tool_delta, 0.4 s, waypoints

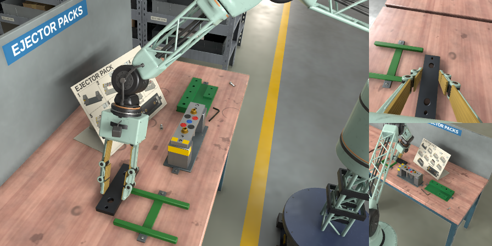R -165 792 652, -12 90 -42, -96 0 28, 57. Camera 821, 4 63 78, 100 -6 0

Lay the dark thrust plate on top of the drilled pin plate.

R514494444500500500491
